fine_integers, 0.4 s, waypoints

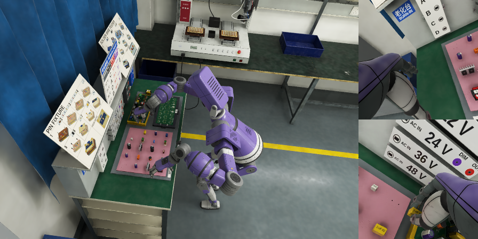R 629 -69 103, 1 0 -100, 100 -5 1, 9, tips 15 32 124, 24 56 126, 7 56 126, -10 41 59. L 420 380 197, 0 0 -100, -97 -26 0, 96, tips 15 12 123, 21 -106 124, 4 -106 125, -13 -107 122. Base. Camera 339 1155 1480, 1 -68 -73, -100 -7 6
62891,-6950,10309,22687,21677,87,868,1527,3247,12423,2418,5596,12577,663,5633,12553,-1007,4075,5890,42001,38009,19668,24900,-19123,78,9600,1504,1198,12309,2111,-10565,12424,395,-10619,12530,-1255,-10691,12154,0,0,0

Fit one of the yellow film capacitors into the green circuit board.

55375,-14165,11015,22639,21800,-79,0,1624,4387,12118,2274,4944,12354,603,5021,12289,-1007,4176,5611,41996,38012,19679,24911,-19125,64,9600,1503,1198,12309,2111,-10565,12424,395,-10618,12530,-1256,-10692,12154,2,-1,1
